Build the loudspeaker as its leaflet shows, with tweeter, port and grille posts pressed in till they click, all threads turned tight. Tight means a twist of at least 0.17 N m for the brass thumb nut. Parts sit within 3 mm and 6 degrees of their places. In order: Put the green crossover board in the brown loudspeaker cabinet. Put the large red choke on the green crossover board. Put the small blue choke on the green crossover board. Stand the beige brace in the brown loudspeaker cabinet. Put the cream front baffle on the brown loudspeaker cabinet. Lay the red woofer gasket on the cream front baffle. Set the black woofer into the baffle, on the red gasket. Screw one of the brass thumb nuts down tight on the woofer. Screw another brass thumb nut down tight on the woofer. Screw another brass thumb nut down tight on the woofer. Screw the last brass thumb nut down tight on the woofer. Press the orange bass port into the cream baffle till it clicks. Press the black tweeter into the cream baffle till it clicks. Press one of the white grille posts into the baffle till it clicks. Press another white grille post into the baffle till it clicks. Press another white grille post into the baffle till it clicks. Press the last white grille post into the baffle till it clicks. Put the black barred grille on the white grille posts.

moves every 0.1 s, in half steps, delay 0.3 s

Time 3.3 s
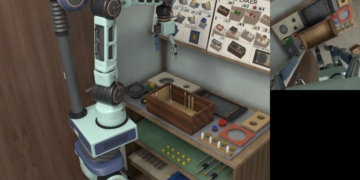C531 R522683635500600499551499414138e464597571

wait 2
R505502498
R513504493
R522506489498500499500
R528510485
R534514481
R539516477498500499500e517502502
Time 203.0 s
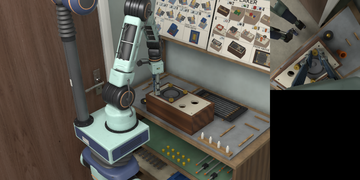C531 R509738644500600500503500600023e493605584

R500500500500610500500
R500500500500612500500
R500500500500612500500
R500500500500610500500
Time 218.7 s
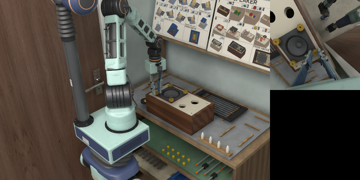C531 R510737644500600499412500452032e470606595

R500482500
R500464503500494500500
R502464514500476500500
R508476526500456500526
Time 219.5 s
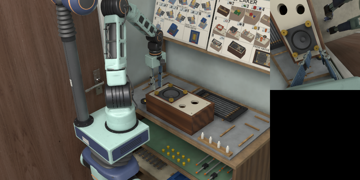C531 R511730651500600499436500423051e472605594

R514500554502408501500
R515500557502408501500
R516500555501408498500
R515500557501410498500
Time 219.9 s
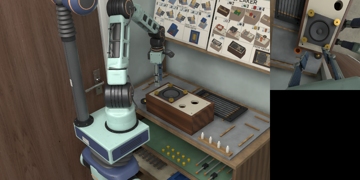C531 R514730661500600499490499400058e477610600

R514502554502410501500
R516506555502410501500
R515516552500414500500
R512530550501420498500
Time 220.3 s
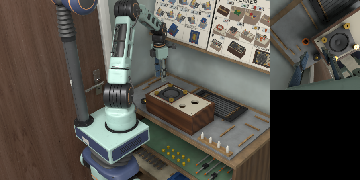C531 R518731675500600499563499422058e484615607

R510552536503438500500
R507568523502460501500
R504562511500482500500
R500548503
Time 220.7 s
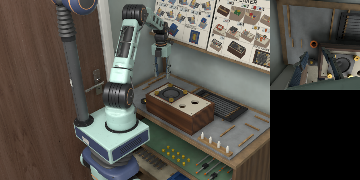C531 R520737684501600499592499461058e491623614

R500524500
R498508499
hold
hold
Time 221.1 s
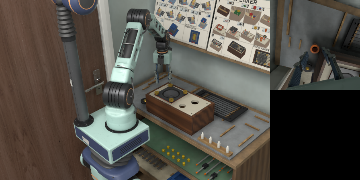C531 R521748685501600499595499469059e494628618

R502514501
R502530501
R502538501
R500532500
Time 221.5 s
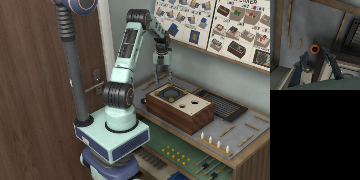C531 R521748685501600499595499469058e494629618

R500518500
hold
R500500500
R500500500502500501477
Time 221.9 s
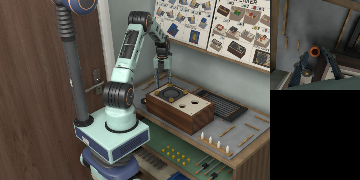C531 R521755685501600499595499469059e495632621

hold
hold
hold
hold
hold
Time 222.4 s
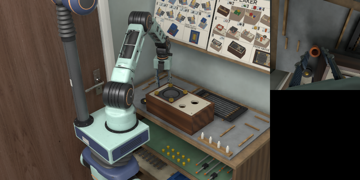C531 R521755685500600500595500469040e495632620

R500488500500500500493
R500468500500500500504
R500440500e482474484
R500414500e479464474
